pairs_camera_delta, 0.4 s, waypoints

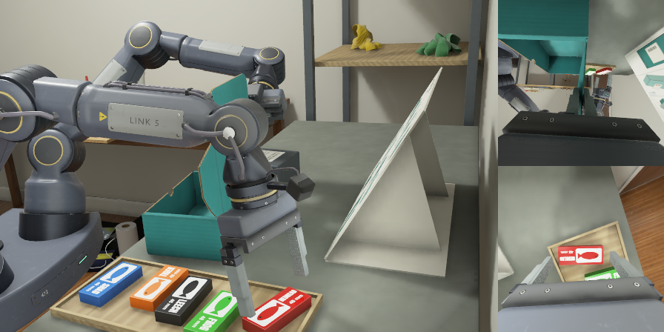R 35 164 702, 22 96 18, -65 28 -71, 110. L -3 -55 1020, -22 75 -62, 94 0 -34, 7. Base. Camera 1237, -6 -95 -31

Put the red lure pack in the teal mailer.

R: position x=+4 y=+24 z=+7 rotation rx=-0.2 ry=+2.9 rz=+0.8 grip=+1 | L: position x=+0 y=+1 z=+0 rotation rx=+0.1 ry=-0.1 rz=+0.0 grip=-7 | base forward=+0 left=+0 turn_left=+0.0
